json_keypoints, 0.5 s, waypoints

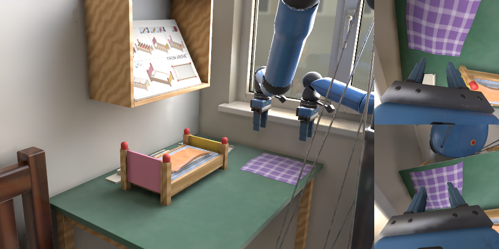R 296 -201 909, 0 0 -100, -29 96 0, 52. L 491 -143 909, 0 0 -100, -29 96 0, 52. Base. Camera -573 1088 1399, 75 -59 -29, -61 -79 2
{"right": {"points": [296.5, -201.5, 1029.0, 306.9, -235.8, 908.9, 286.1, -166.4, 909.1]}, "left": {"points": [491.2, -143.3, 1029.4, 480.9, -108.8, 909.5, 501.4, -177.4, 909.3]}, "base": [0.0, 0.0, 0.000]}

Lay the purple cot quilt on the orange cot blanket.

{"right": {"points": [298.1, -200.3, 906.1, 308.5, -234.8, 786.1, 287.8, -165.4, 786.1]}, "left": {"points": [492.5, -142.0, 905.5, 482.2, -107.7, 785.5, 502.7, -176.3, 785.6]}, "base": [-0.1, 0.4, 0.000]}
